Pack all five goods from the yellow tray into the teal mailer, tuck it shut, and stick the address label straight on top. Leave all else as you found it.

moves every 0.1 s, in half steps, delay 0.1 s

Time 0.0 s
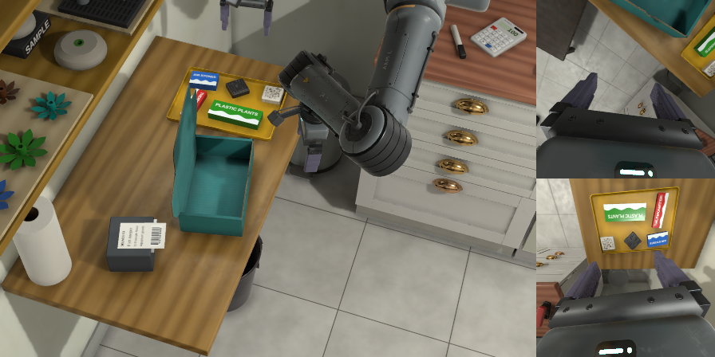C552 R493849634497600491401498515094e577815660 L529855542493600505488494599094e551761470

hold
B499502504
B496507516
B492514531
B488521544
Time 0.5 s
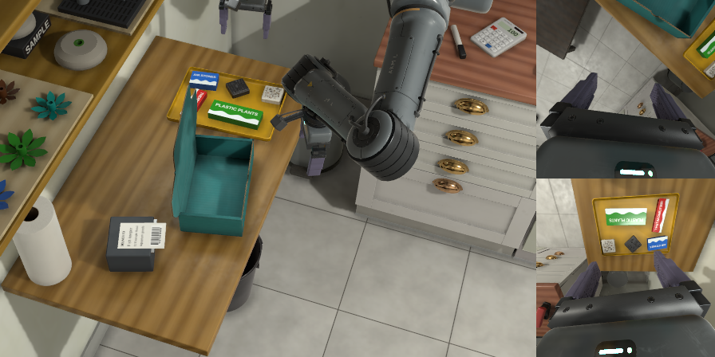C552 R492849625497600491401498510094e575815655 L532855535493600505483494598094e558761464

B484526555
B482529564
B480531569
B480532569
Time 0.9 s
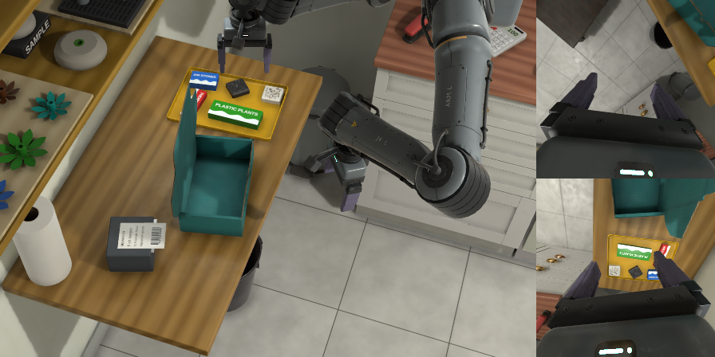C552 R493849594499600491400498493094e571815640 L548855511492600504467494594094e580761448

B481530566
B483527561
B486523552
B489518540
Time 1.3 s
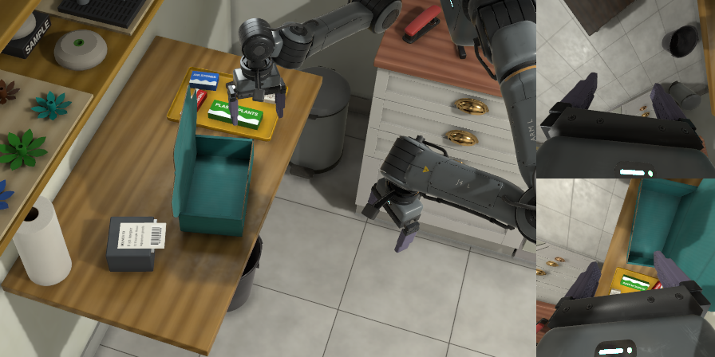C552 R503849553501600491404498472094e568815613 L574855485492600502447494585094e624761429

B493512525
B497505510
hold
hold
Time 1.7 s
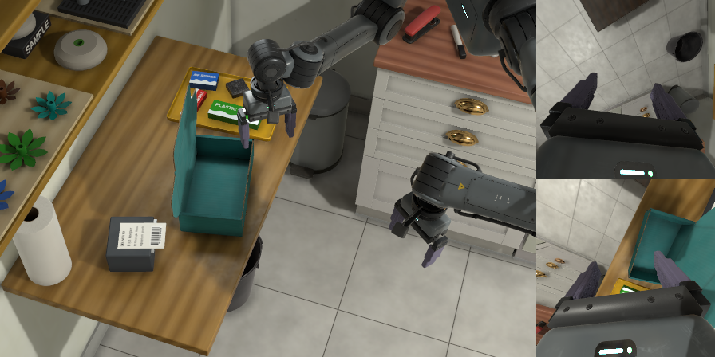C552 R506849545501600491405498467094e569815607 L581855480492600501443494582094e633761426

hold
hold
hold
R495502515503474508478 L474486503502492506460
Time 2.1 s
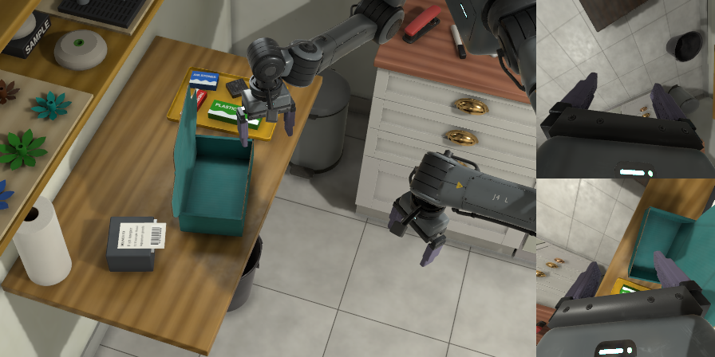C552 R506849546501600491405498468094e569815608 L580855481492600501444494582094e633761427

R492502531507446514500 L445472507505482513460
R488502543511430517500 L425462510507476519460
R487504547511420519500 L417456511509474520500
R486504550513416519500 L411454513511474519500
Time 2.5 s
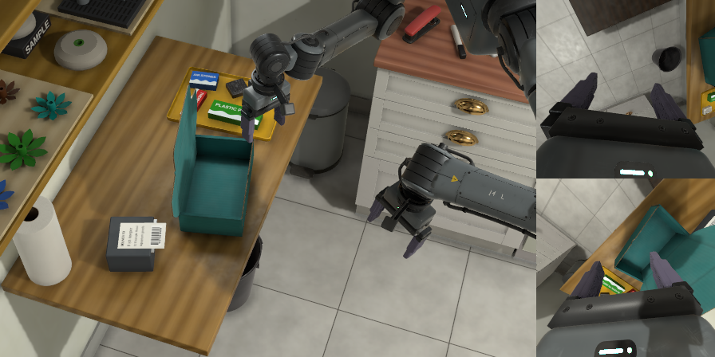C552 R504849554492600496434491425072e571817616 L565847482479598504432482571083e631765427

R486502550518416519500 L411454513511474519468
R486502548520418518500 L410452511512472521500
R487504547523418515500 L412454511512472521500e468520505
R487504547526418514500 L412454511514474520500e464518507
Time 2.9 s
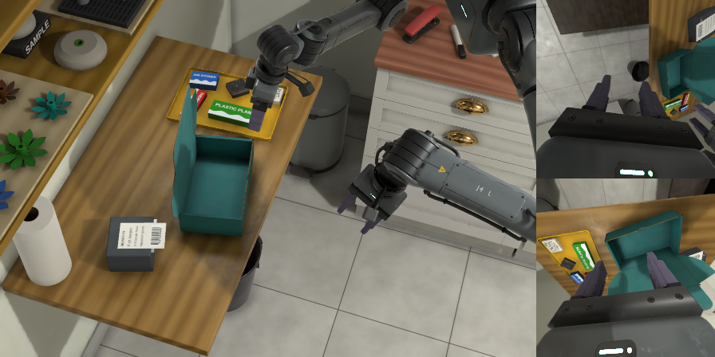C552 R501850565479598501494500400072e574820626 L545837485463593507423465553051e624772429

R486502548528418513500 L410452511516476520500
R486502550530418512500 L412452511518476519500
R486502550534420511500 L412452511518476519500
R486502548536422510500 L412452511518476519500
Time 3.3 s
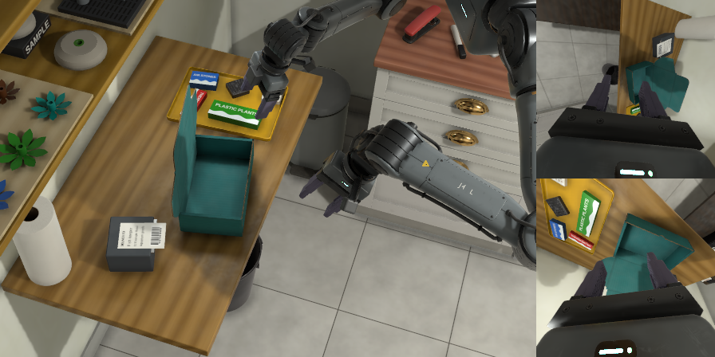C552 R498850576466594507553525419072e575819637 L525826487448585510421448532051e616779433

R486502548538422510500 L413452513520476518500
R488502549541424508500 L413452513521478518500
R487502547543426506500 L412452511522478520500
R486502548546426504500 L414450510522478520500
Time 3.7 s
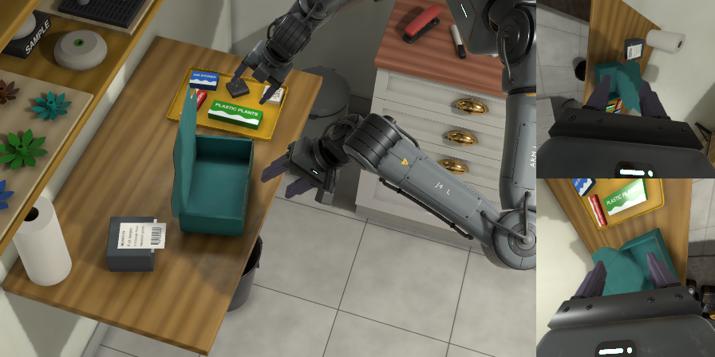C552 R495851587455588512584547474072e573816650 L505815490435575513426433509051e607786438

R486502548549428506500 L419452511521480518500
R486500548550430503500 L433462510518486515500
R486500548552432502500 L451474507512490510500
R489502546554432502500 L475484503507494506500
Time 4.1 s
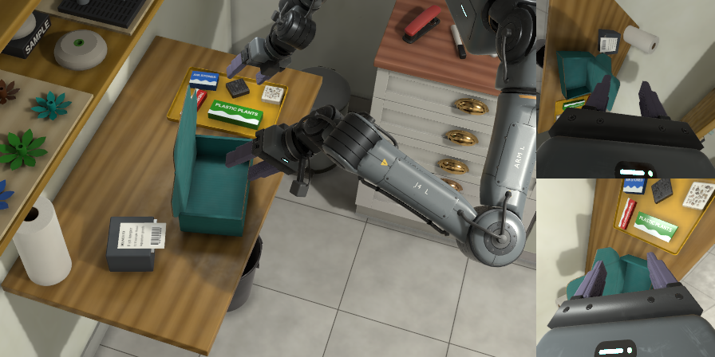C552 R492851597443581517579546541072e565808665 L491807492426565514433426491051e599790443

R486500548558434500500
R487502545559436498500
R489502545557442498500
R491500539549452499500
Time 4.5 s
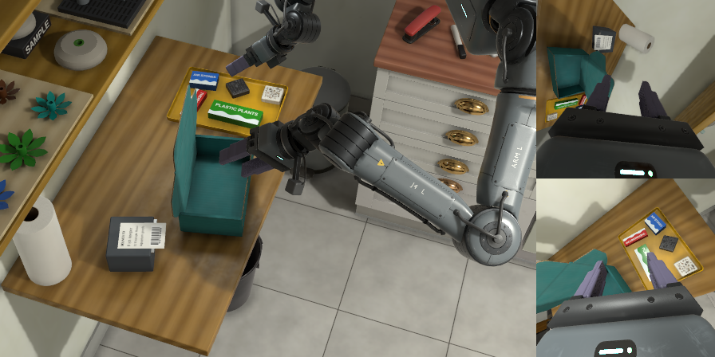C552 R489851607435573521550521584072e555795673 L490806492425564514434425489051e599791443

R493502528535466498500
R497504514518482498500
hold
hold
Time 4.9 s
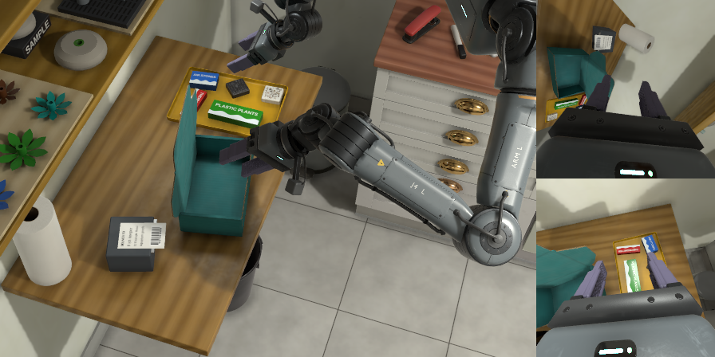C552 R487851612430568522530500595072e545782677 L490806492425564514434425489051e599791443

hold
hold
hold
R500506500e501510497 L499508498e501512502
R500520500e501524497 L499520498e501524502
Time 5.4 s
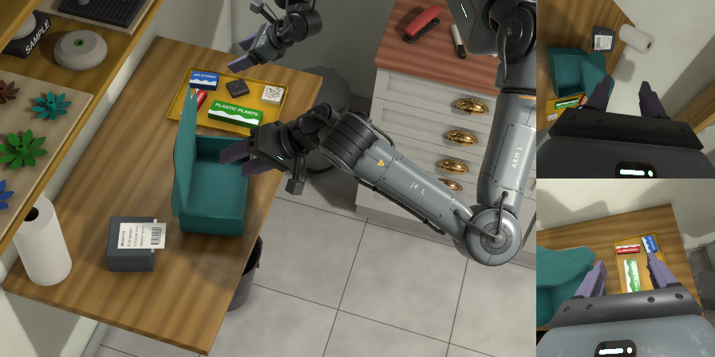C552 R488851612431568522530500595072e545782677 L490806492425564514434425489051e599791443

R500532500e502536499 L501532502e498534501
R500542500e500540500 L501542502e501542502
R500552500e492534496 L500552500e507546502
R500550500e492534496 L500550500e507544502
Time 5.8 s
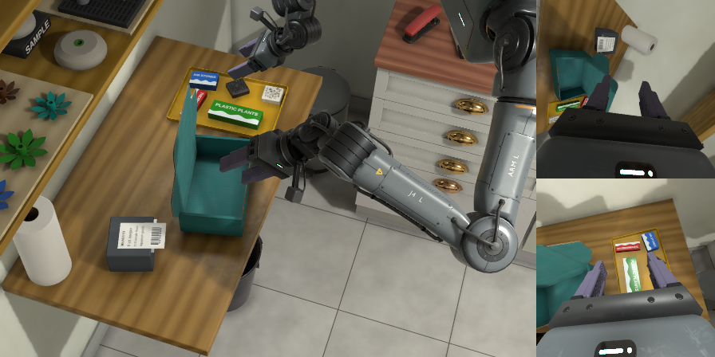C552 R488858612431569522531500595072e544789677 L490813492425564514434425489051e599798444

R500542500e497538499 L500542500e502540499
R500542500e500540500 L500542500e502542499
R500542500e500542500 L500542500e500542500
R500542500e500542500 L500542500e500542500
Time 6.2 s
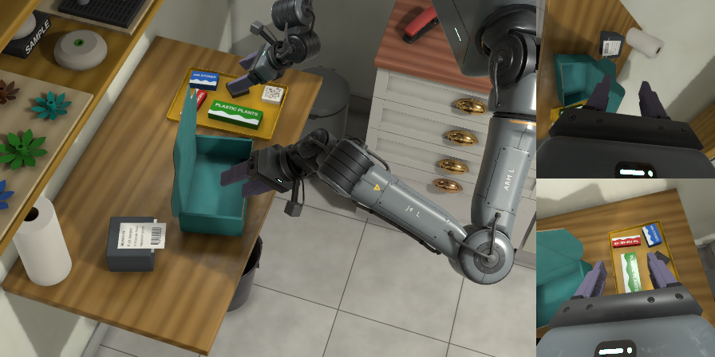C552 R488869612431569522531500595072e543797676 L490824492425564514434425489051e600808444

R500538500e503544501 L500540500e500540500
R500538500e503544501 L500538500e500540500
R500540500e500542500 L500538500e500540500
R500540500e500540500 L500540500e500540500
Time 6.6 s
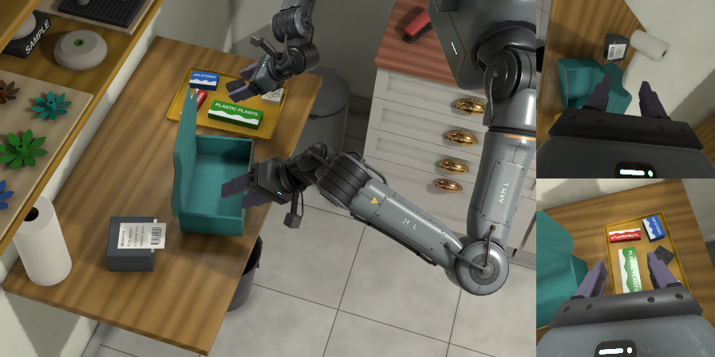C552 R488879612431569522531500595072e543809676 L490834492425564514434425489051e600819444

R500536500e504544501 L500536500e498540501
R500526500e512548504 L500526500e493534498
R500512500e510530503
Re502506499 L500502500
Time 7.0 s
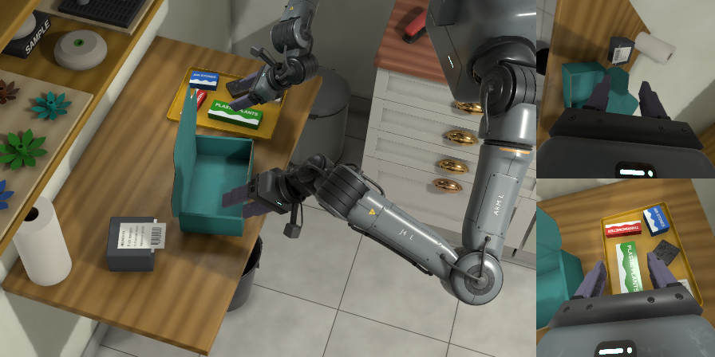C552 R488886612431569522531500595072e545818677 L490841492425564514434425489051e599826444

hold
hold
hold
R488528502500500500491
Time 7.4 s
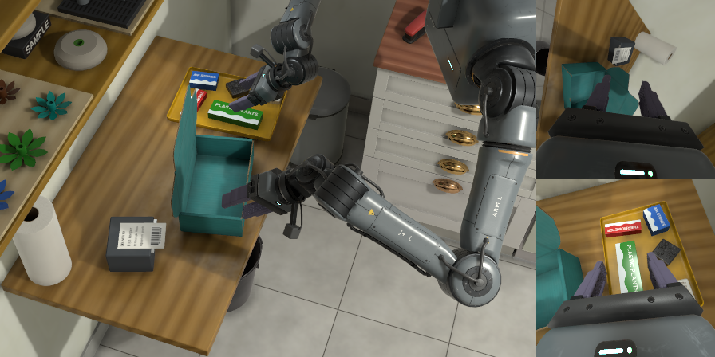C552 R488886612431569522531500595072e545817677 L490841492425564514434425489051e599826444

R477552506
R474554510
R486552507502498499500
R495546504
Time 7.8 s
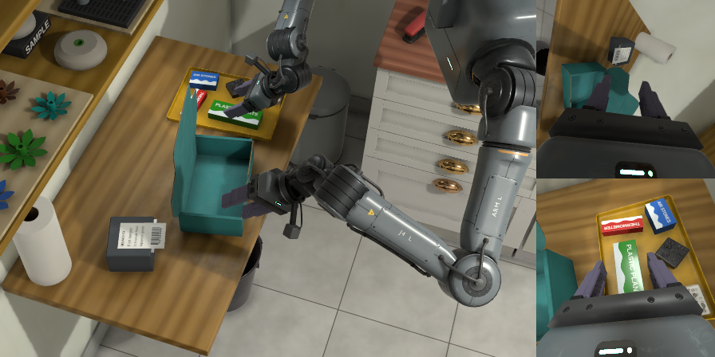C552 R483895613430568522531500595072e537810673 L489841492425564514434425489051e599826444

R498538501500500500500
R501522502
R502506499
hold
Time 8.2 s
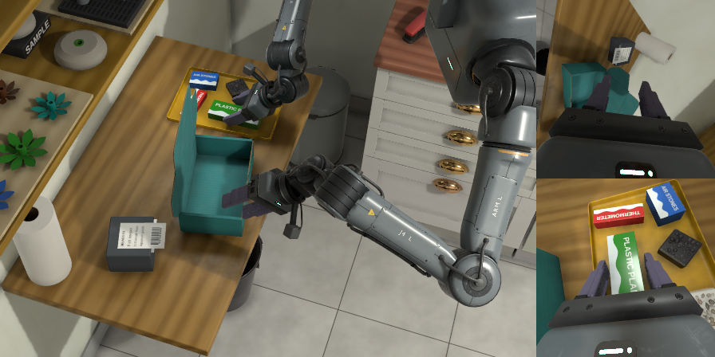C552 R483903614430568522530500595063e534809669 L490841492425564514434425489051e599826444

hold
hold
hold
R500500500500500500497
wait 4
R500502500500500500497
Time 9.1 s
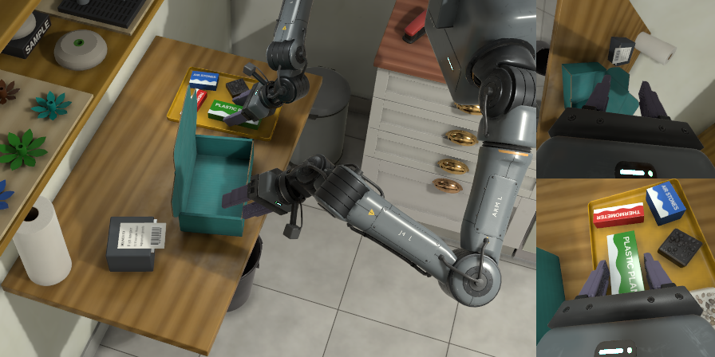C552 R483903614430568522530500595060e534809669 L490841492425564514434425489051e599826444

hold
R500500500500500500497
hold
R500500500500500500497
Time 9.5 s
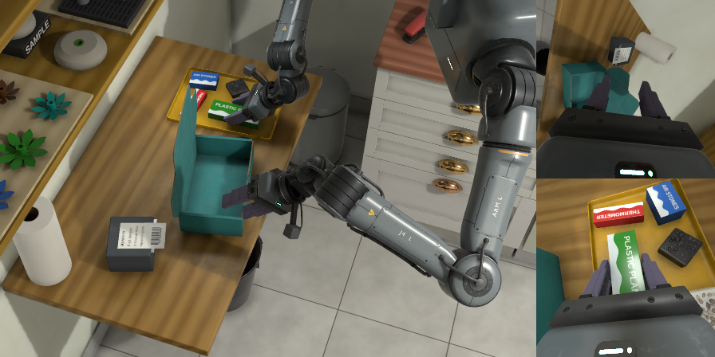C552 R483903614430568522530500595054e534810669 L490841492425564514434425489051e599826444

R500500500
R500500500500500500497
hold
R500502500500500500497
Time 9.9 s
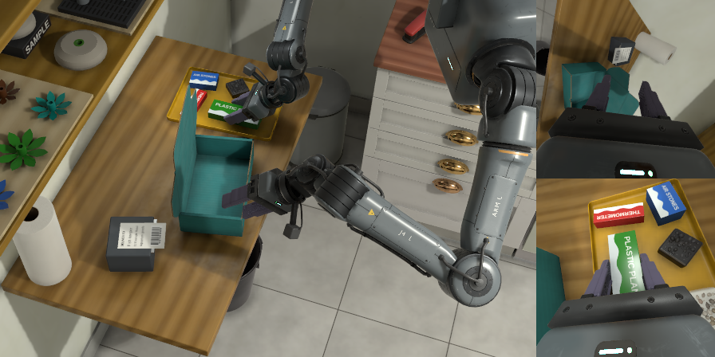C552 R483903614430568522530500595050e534809669 L490841492425564514434425489051e599826444

hold
R500502500500500500497
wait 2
R500468500
R501436496500498500500
R498424484500488500497
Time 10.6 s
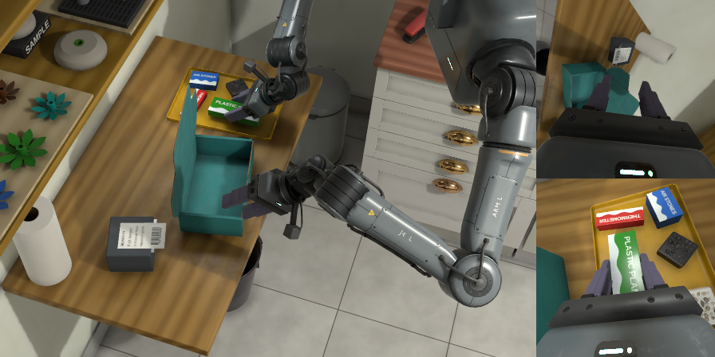C552 R483896613430568522530500596049e536809673 L490841492425564514434425489051e599826444

R498430467500476500500
R496450455500468500500
R499474449500466500500
R500484447500464500500
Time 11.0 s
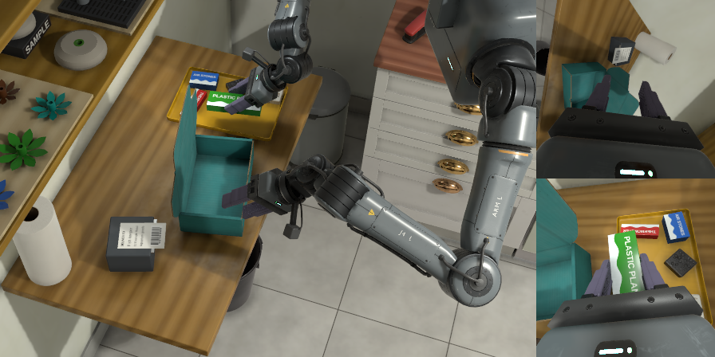C552 R483885605427568508511500599049e534802675 L490841492425564514434425489051e599826444

R502486446500462500500
R500484447500462500500
R500486447500462500500
R501488444500462500500e492478496
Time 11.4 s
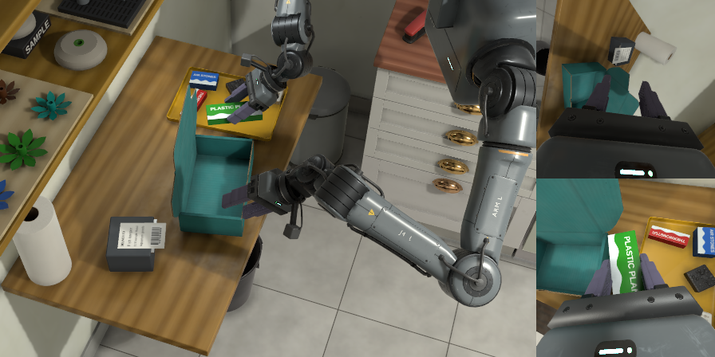C552 R483881592429568485478499598049e527787671 L490841492425564514434425489051e599826444

R498488443500464500500e505504507
R496490444500464500500e505508507
R494492443500462500500e495498493
R493496441499462498500
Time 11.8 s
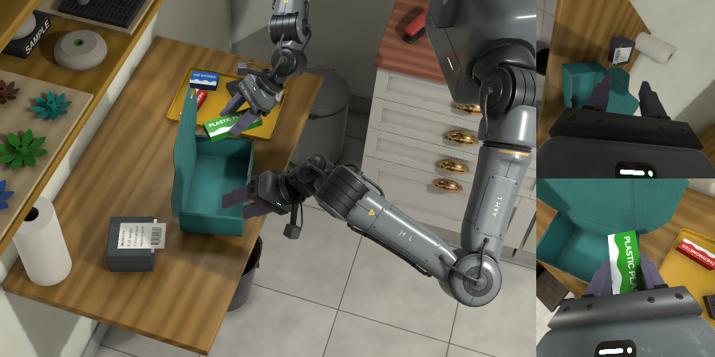C552 R482880581435568468455499589049e527788671 L490841492425564514434425489051e599826444

R491498440497462499500
R491500441498462501500
R495502444500464500500
R495502444500464500500
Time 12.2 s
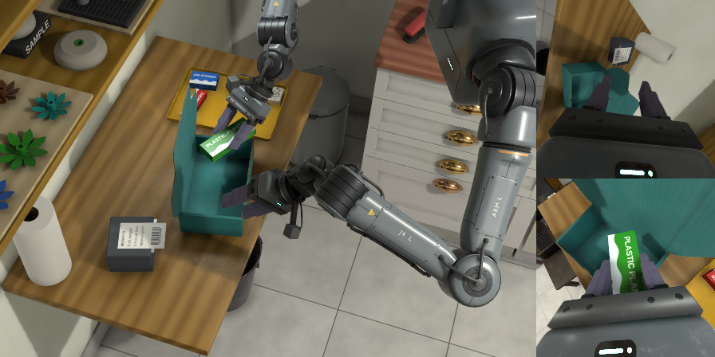C552 R481879567447568450431500572049e524786666 L490841492425564514434425489051e599826444

R495500446500462500500
R497500450500462500500
R497500450500464500500e492510471
R497502450500464500500
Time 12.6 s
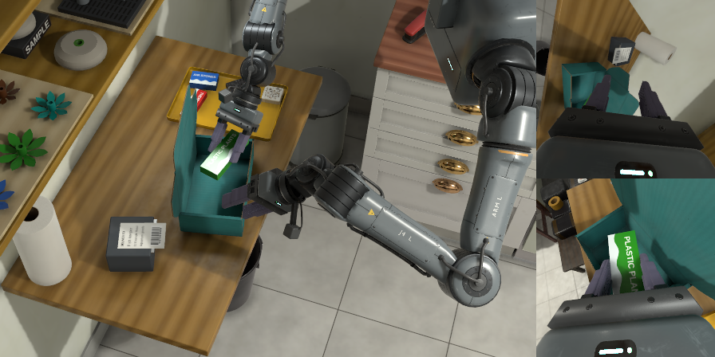C552 R479880554466569436411499546049e521787657 L490841492425564514434425489051e599826444

R499504451500462500500
R500502453500462500500
R499508456499466498500
R498542465499472498500
